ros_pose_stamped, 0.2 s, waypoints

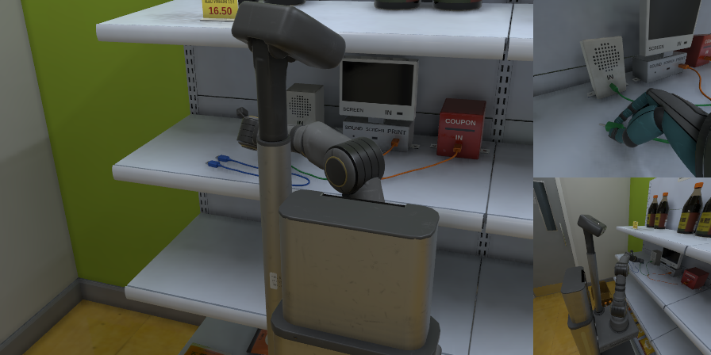R 447 375 22, 54 54 -64, 70 -71 0, 2, tips 12 27 104, 13 48 105, 6 37 59. Base. Camera -855 -177 593, 83 37 -42, 39 -92 -4
pose: {position: {x: 0.4469, y: 0.3753, z: 0.0223}, orientation: {x: -0.838, y: -0.344, z: -0.391, w: 0.161}}
gripper: {position: 0.0024}
thumb: {thumb_x: 0.0124, thumb_y: 0.0273, thumb_z: 0.1040}
index: {index_x: 0.0134, index_y: 0.0476, index_z: 0.1054}
middle: {middle_x: 0.0056, middle_y: 0.0370, middle_z: 0.0588}
base: {forward: 0.0000, left: 0.0000, turn_left: 0.000}

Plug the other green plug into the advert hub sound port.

pose: {position: {x: 0.4465, y: 0.3749, z: 0.0418}, orientation: {x: -0.838, y: -0.345, z: -0.391, w: 0.161}}
gripper: {position: 0.0000}
thumb: {thumb_x: 0.0137, thumb_y: 0.0409, thumb_z: 0.1003}
index: {index_x: 0.0154, index_y: 0.0335, index_z: 0.1005}
middle: {middle_x: 0.0056, middle_y: 0.0370, middle_z: 0.0558}
base: {forward: -0.0001, left: 0.0000, turn_left: 0.000}
